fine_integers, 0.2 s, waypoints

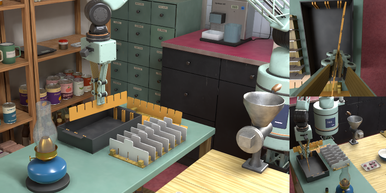R 775 -475 131, -1 1 -100, -15 -99 0, 2. Camera 1943 627 747, -75 -56 -35, -61 79 3
77520,-47490,13124,-31281,2412,193,186

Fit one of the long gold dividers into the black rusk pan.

79417,-48296,12724,-31387,361,60,0
